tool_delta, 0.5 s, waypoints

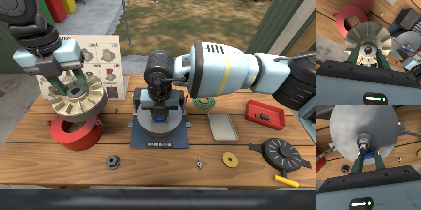R 7 416 271, 1 100 -1, 100 -1 -1, 31. L -229 267 267, 0 100 0, 97 0 25, 48. Base. Head 0 52. Camera 545, 0 79 62, 100 0 0

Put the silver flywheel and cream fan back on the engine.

R500500504500500500488 L500500497500500500485 B500500500
